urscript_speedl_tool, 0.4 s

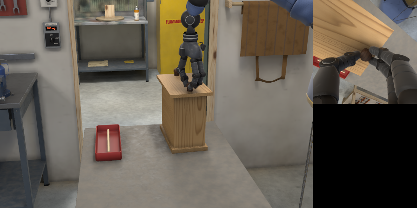R 133 492 1603, 0 100 -2, 61 -2 -79, 19, tips 0 -21 176, 15 20 178, -15 20 178. Base. Camera 797, 0 34 94, 100 1 0

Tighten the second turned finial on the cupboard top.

speedl(in_tool([0.002, -0.003, 0.001, 0.00, 0.00, 1.78]), a=5)
rq_move(248)
set_thumb([0.000, 0.000, 0.000])
set_index([0.000, 0.000, 0.000])
set_middle([0.000, 0.000, 0.000])
set_base([0.000, 0.000, 0.000])
